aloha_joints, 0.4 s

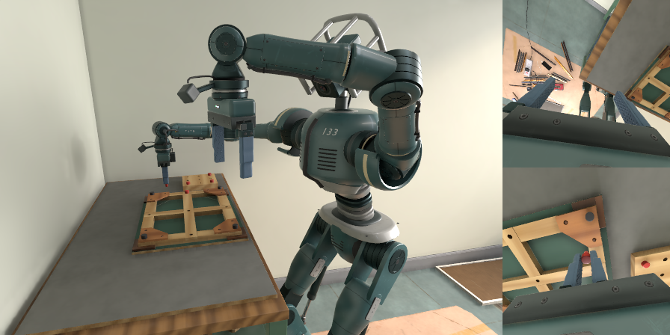R joints 73 68 -65 74 -99 97 19, 477 -511 111, 0 0 -100, -26 -97 0, 16. L joints 137 29 -124 68 -51 99 -151, 511 234 366, 0 0 -100, 0 -100 0, 110. Torso joints 380. Base. Camera 752 777 529, -44 -85 -28, -88 47 -1
[2.397, 0.507, -2.170, 1.182, -0.882, 1.734, -2.628, 1.00, 1.279, 1.195, -1.140, 1.295, -1.720, 1.692, 0.331, 0.15, 0.380, 0.000, 0.000, 0.000]

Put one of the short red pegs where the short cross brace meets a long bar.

[2.397, 0.506, -2.170, 1.181, -0.881, 1.734, -2.629, 1.00, 1.318, 0.959, -1.158, 1.222, -1.780, 1.709, 0.479, 0.00, 0.380, 0.000, 0.000, 0.000]
